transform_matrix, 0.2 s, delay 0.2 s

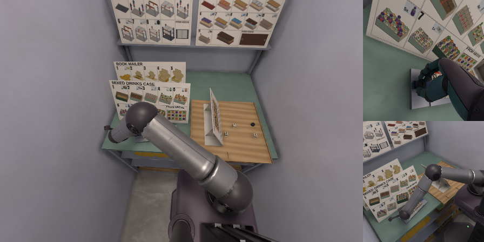R 412 480 45, 5 1 -100, 95 -32 5, 19, tips 14 27 124, 24 60 125, 5 62 125, -10 43 56, -22 42 50. Base. Head 3 57. Camera 10 161 842, 54 2 -84, 5 -100 0
matrix: 0.316 0.947 0.053 0.412 0.948 -0.317 0.013 0.480 0.029 0.047 -0.999 0.045; gripper: 0.019; thumb: 0.014 0.027 0.124; index: 0.024 0.060 0.125; middle: 0.005 0.062 0.125; ring: -0.010 0.043 0.056; little: -0.022 0.042 0.050
base: 0.000 0.000 0.000
head: 0.048 1.001

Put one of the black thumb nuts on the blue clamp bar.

matrix: 0.821 0.571 0.034 0.411 0.571 -0.820 -0.020 0.479 0.017 0.036 -0.999 0.044; gripper: 0.004; thumb: 0.017 0.052 0.116; index: 0.022 0.051 0.121; middle: 0.006 0.052 0.120; ring: -0.011 0.042 0.056
